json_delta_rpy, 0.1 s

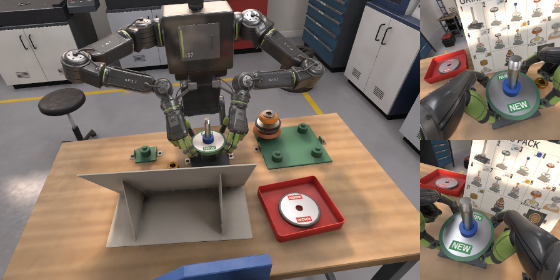R 458 -68 81, 1 41 -91, 99 -11 -4, 73, tips 10 2 124, 22 91 125, 6 89 125, -10 40 64, -21 39 58. L 457 36 79, 2 -45 -89, -100 -9 2, 73, tips 11 -3 124, 22 -92 125, 6 -90 125, -10 -41 64, -22 -40 58. Base. Camera 1176 -69 723, -75 6 -66, 12 99 -4

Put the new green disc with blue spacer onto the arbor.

{"right": {"position": {"x": -0.2, "y": -0.5, "z": -5.8}, "grip": 0.73, "thumb": {"thumb_x": -1.0, "thumb_y": -0.3, "thumb_z": 0.3}}, "left": {"position": {"x": 0.3, "y": 0.3, "z": -5.8}, "grip": 0.73}}
